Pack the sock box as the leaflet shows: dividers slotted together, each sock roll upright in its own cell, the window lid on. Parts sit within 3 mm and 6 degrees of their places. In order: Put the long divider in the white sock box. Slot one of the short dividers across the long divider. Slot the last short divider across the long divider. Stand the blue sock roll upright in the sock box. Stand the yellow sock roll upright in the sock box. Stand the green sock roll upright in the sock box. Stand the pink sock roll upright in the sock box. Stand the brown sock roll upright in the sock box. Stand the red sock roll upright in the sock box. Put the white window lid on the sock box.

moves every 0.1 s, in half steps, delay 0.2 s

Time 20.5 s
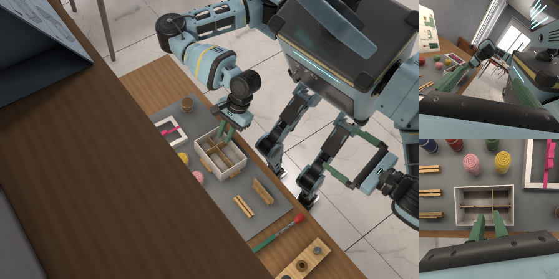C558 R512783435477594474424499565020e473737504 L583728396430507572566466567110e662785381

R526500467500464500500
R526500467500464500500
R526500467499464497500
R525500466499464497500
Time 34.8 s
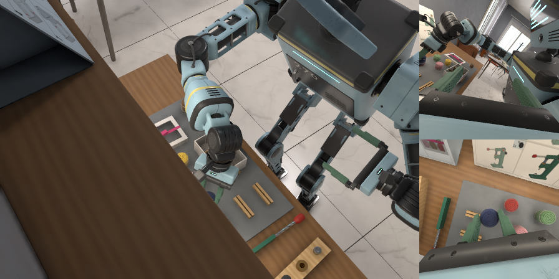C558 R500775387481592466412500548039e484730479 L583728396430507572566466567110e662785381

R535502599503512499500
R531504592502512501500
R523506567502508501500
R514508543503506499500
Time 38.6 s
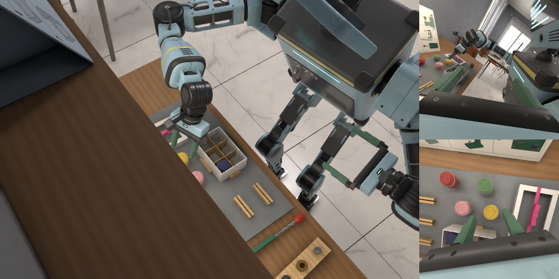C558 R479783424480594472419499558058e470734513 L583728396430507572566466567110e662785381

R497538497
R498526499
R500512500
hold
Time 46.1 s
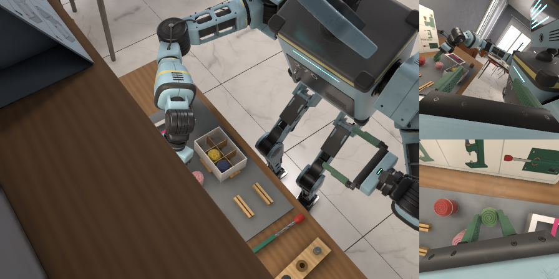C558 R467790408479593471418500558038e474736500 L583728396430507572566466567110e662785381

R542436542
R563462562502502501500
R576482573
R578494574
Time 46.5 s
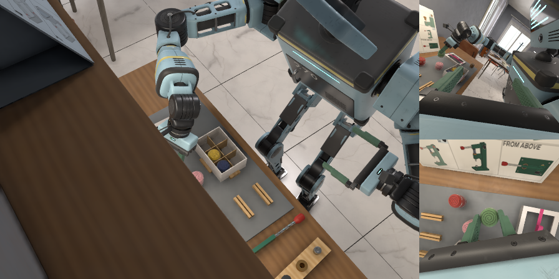C558 R474777415479593471419500558038e471730507 L583728396430507572566466567110e662785381

R576500573e493496538
R568504566e496496528
R549506547e498498516
R531508528
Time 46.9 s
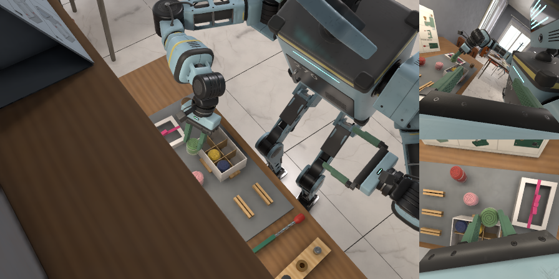C558 R491776430479593471419500559038e470729515 L583728396430507572566466567110e662785381

R514504514
hold
hold
hold
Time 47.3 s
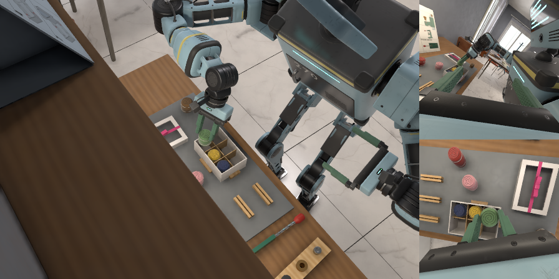C558 R497777436479594471419500559038e470729517 L583728396430507572566466567110e662785381

R502510501
R502524501
R502538501
R500546500
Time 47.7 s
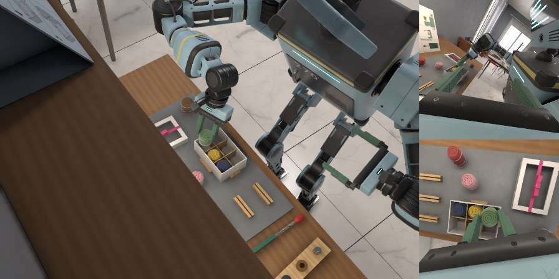C558 R497779436479594472419500559038e470731517 L583728396430507572566466567110e662785381

R500538500
R500524500
R500512500
R500504500500500500510
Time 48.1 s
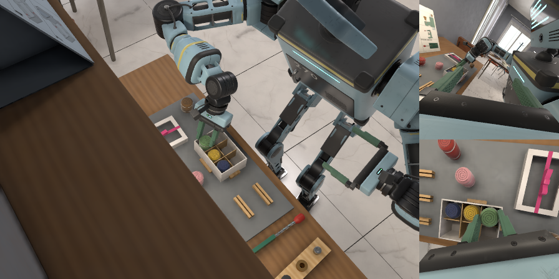C558 R497787436479594472419500559038e470735517 L583728396430507572566466567110e662785381

R500500500500500500508
hold
hold
hold
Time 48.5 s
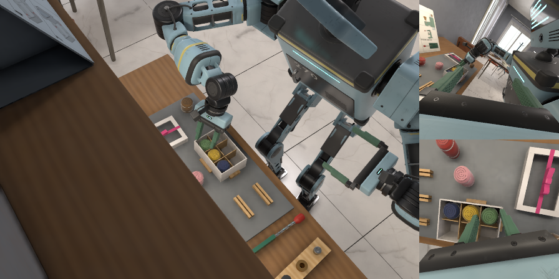C558 R497788436479594472419500559046e470735517 L583728396430507572566466567110e662785381

hold
R500488500
R499476496500496500511
R494464475500492500500
R490460450500490500500
R486472425500488500500e508480446
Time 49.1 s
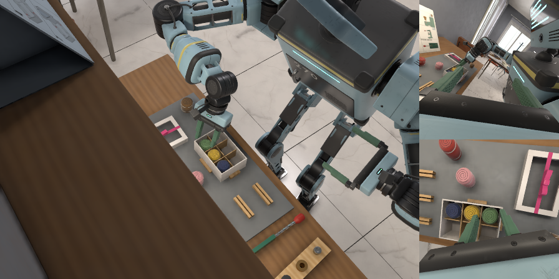C558 R497784435480594471418500557053e470733516 L583728396430507572566466567110e662785381

R481490409500488500500
R481504411500490500500
R484510420500490500500
R488512443
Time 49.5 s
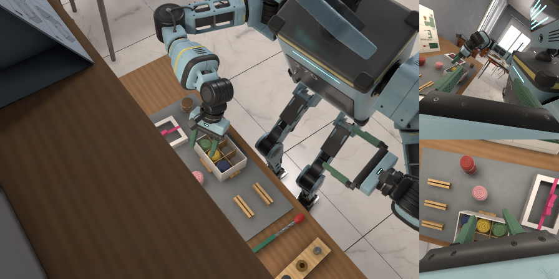C558 R493779418482594470413500550057e473731503 L583728396430507572566466567110e662785381

R493512466497496501500
R496508486
hold
R500500500500500500500
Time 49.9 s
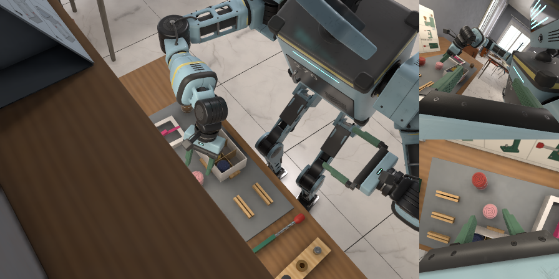C558 R490782407483594469411499546057e475732496 L583728396430507572566466567110e662785381

hold
R500502500
R499510497
R497522497
R496536494
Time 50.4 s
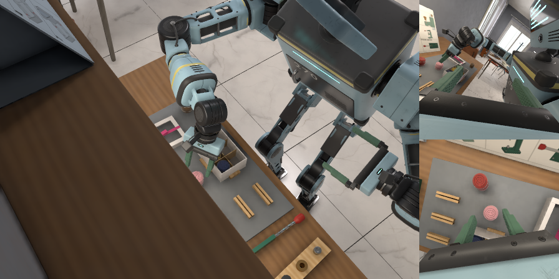C558 R490783407483594469411499546057e475733496 L583728396430507572566466567110e662785381

R496544494
R499538497
R500524500
R500512500
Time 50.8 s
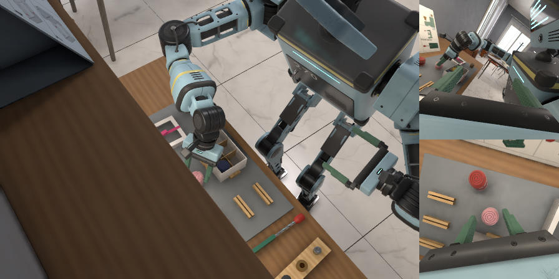C558 R489791406483594469411499546057e476737496 L583728396430507572566466567110e662785381

hold
hold
R500500500500500500460
R500500500500500500460
R500500500500500500460
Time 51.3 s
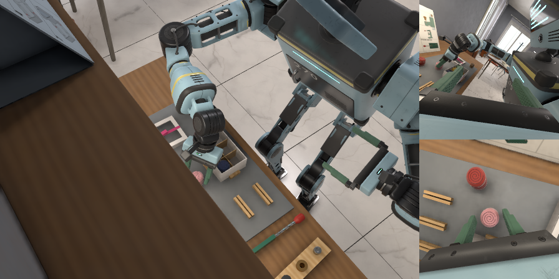C558 R489792406483594469411499546057e476738496 L583728396430507572566466567110e662785381

R500500500500500500460
hold
hold
R500488500
R502472501
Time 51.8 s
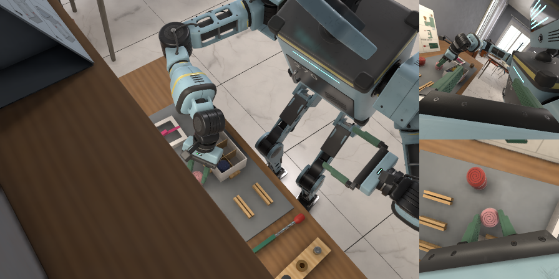C558 R489792406483594469411499546039e476738496 L583728396430507572566466567110e662785381

R507450505500504500500e499470497
R518434510502508501500e499462497
R543436523500510500500e499462497
R568452536501512498500
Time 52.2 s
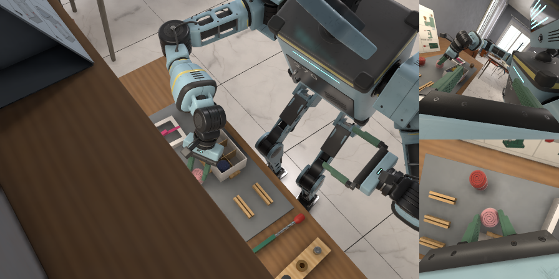C558 R491784407482593469412499548038e475732496 L583728396430507572566466567110e662784381

R580474545503512499500
R585490547502510501500
R582502546500508500500
R573504540500506500500
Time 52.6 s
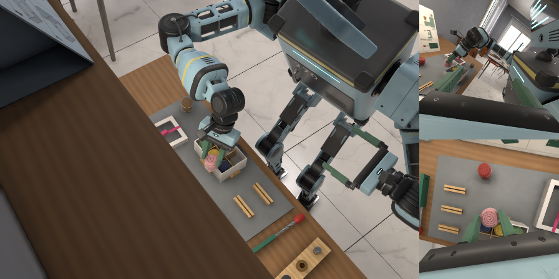C558 R505776415480594471416500555038e476729494 L583728396430507572566466567110e662785381

R551504529503504499500
R535506516503504499500
R514504507
hold
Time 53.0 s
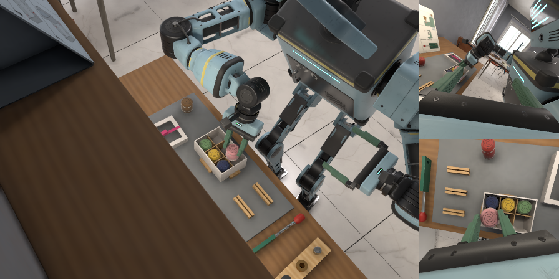C558 R519776422479594472419499558038e477730491 L583728396430507572566466567110e662785381

R500500500
hold
R500502500
R500510500
R502522501
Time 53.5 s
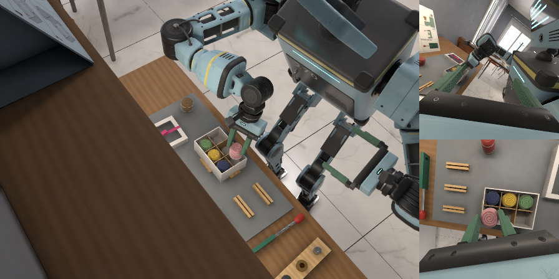C558 R520777422479594473419499559038e478730491 L583728396430507572566466567110e662785381

R503538499e500514500
R503546499
R500538500
R500526500
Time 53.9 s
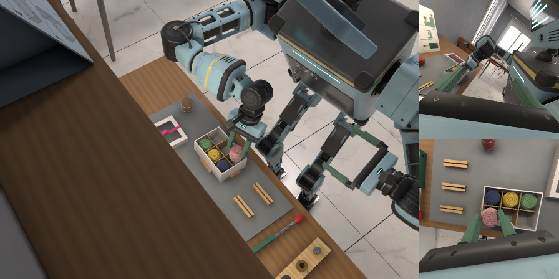C558 R521783422479594473419499559038e478733490 L583728396430507572566466567110e662785381

hold
R500504500498500499510
R500500500498500499508
R500500500500500500500
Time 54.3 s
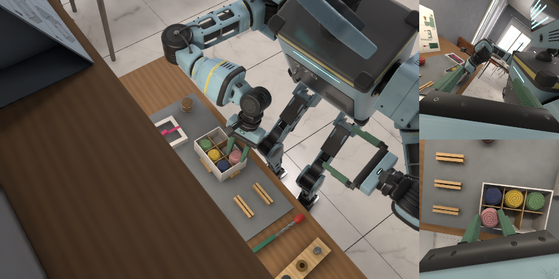C558 R521788422479594472419499559041e478735491 L583728396430507572566466567110e662785381

hold
hold
hold
R499488502500502500500
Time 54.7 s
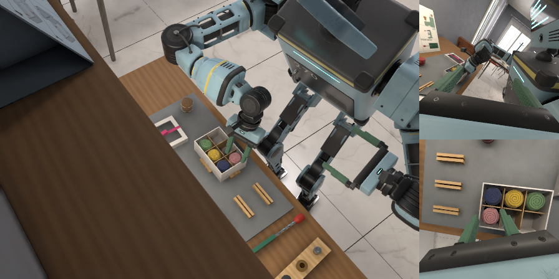C558 R521788422479594472419500559046e478735491 L583728396430507572566466567110e662785381

R495474507500504500511
R482462528502508501500
R466460549503512499500
R450474569501514498500
